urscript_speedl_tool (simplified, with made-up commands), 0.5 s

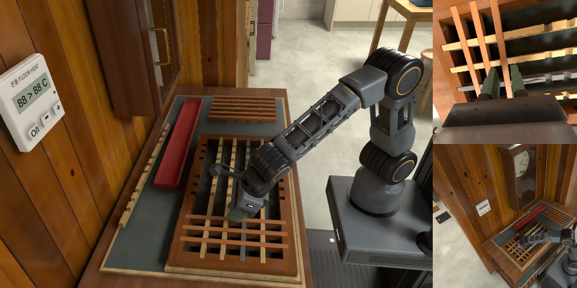R 28 636 546, -42 91 5, 11 0 99, 24. Camera 1488, -2 61 80, 100 3 0

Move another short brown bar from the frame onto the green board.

speedl(in_tool([-0.009, -0.001, 0.027, 0.00, 0.00, 0.00]), a=5)
rq_move(190)
